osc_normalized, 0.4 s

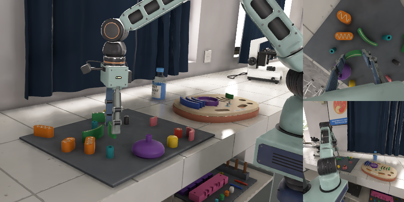R 488 326 80, 1 0 -100, 90 -44 0, 63. Base. Camera -204 952 400, 63 -73 -25, -75 -66 5

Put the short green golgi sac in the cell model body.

[0.014, -0.590, 0.190, -0.008, 0.003, 0.030, 0.23, 0.000, 0.000, 0.000]
